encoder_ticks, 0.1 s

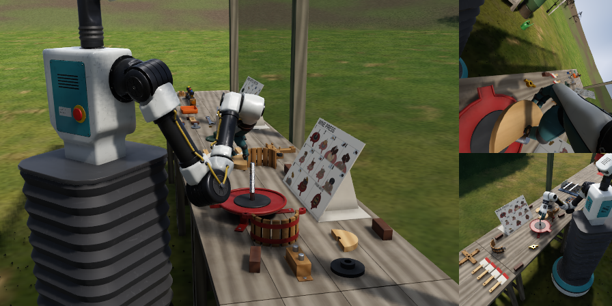R joints 10 22 130 54 -101 -52, 415 -202 206, 29 -7 -95, 21 98 -1, 44, tips 16 17 124, 24 76 126, 6 76 125, -10 43 56, -22 42 51. Torso joints 438. Base. Camera -939 -1078 684, 80 54 -28, 56 -83 -1
2166,2298,3523,2665,898,1451,44,16,17,124,24,76,126,6,76,125,-10,43,56,-22,42,51,438,0,0,2048

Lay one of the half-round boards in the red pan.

2138,2266,3465,2680,900,1311,29,17,39,119,23,64,123,6,65,122,-10,44,55,-21,42,51,438,0,0,2048
